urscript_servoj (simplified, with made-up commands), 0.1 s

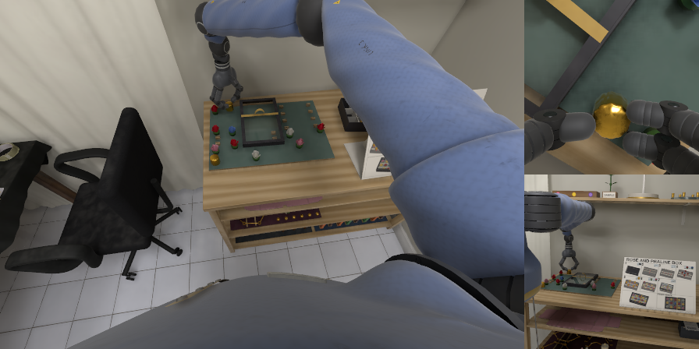R joints 93 -1 -115 50 -72 19 18, 966 63 64, 0 0 -100, -57 82 0, 24, tips 0 -26 159, 15 22 160, -15 21 160. Torso joints 703. Base. Head -6 57. Camera 130 -9 716, 54 -6 -84, -10 -99 0
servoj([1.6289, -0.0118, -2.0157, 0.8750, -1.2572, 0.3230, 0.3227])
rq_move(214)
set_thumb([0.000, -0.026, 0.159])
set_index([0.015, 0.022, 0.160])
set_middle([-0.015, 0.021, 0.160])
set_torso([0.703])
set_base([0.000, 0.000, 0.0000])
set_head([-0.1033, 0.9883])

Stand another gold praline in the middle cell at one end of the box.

servoj([1.6715, 0.0260, -2.0183, 0.9361, -1.2627, 0.3391, 0.3252])
rq_move(239)
set_thumb([0.000, -0.022, 0.158])
set_index([0.015, 0.019, 0.159])
set_middle([-0.015, 0.019, 0.159])
set_torso([0.708])
set_base([0.000, 0.000, -0.0006])
set_head([-0.1013, 0.9883])
